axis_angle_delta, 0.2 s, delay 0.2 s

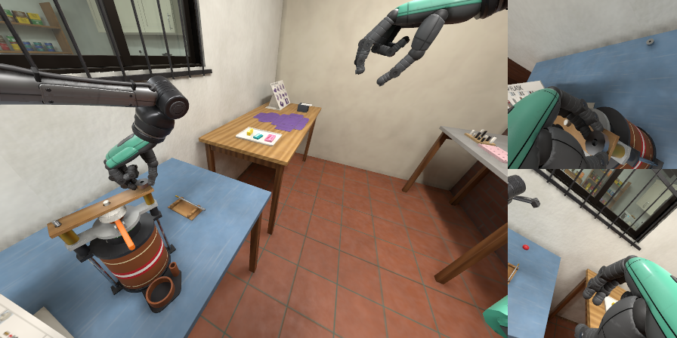R 434 -375 548, 28 20 -94, 77 54 35, 30, tips 15 24 124, 24 69 126, 6 69 125, -10 40 66, -22 39 59. L 535 116 299, -1 0 -100, -8 -100 0, 21, tips 15 -28 124, 24 -64 125, 6 -64 125, -10 -40 62, -21 -39 56. Base. Head -19 27. Camera 145 -30 568, 78 -29 -56, -32 -95 4

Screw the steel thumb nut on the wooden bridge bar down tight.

right position: 0.0 0.0 0.0; gripper: 3.0; thumb: 0.0 0.0 0.0; index: 0.0 0.1 0.0; middle: 0.0 0.0 0.0; ring: 0.0 0.0 -0.1; little: 0.0 0.0 0.0
left position: 0.3 0.0 0.0; rotation: 0.00 0.00 -1.00 36.2; gripper: 0.6; thumb: 0.2 -2.1 -0.7; index: -0.2 1.0 -0.3; middle: 0.0 0.9 -0.3; ring: 0.0 0.0 -0.4; little: 0.0 0.0 -0.2
base: 0.0 0.0 0.0
